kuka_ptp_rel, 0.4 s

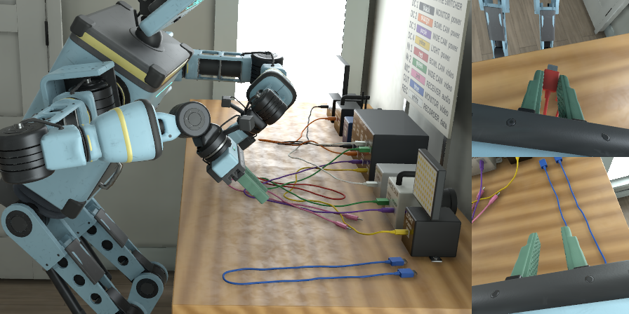R joints 131 96 -91 130 -104 57 28, 483 -414 154, 69 14 -71, 19 -98 0, 30. L joints 120 15 -96 103 -50 98 -107, 306 44 71, -68 18 -71, 25 97 0, 20. Torso joints 348. Base. Camera 617 -1709 679, -14 93 -33, 99 16 4

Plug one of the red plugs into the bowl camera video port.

R: PTP_REL {A1 0.19, A2 0.02, A3 -0.04, A4 -0.06, A5 0.14, A6 0.06, A7 -0.12}
L: PTP_REL {A1 9.24, A2 13.28, A3 5.84, A4 2.52, A5 11.93, A6 0.21, A7 12.02}
L: GRIP(0.0)
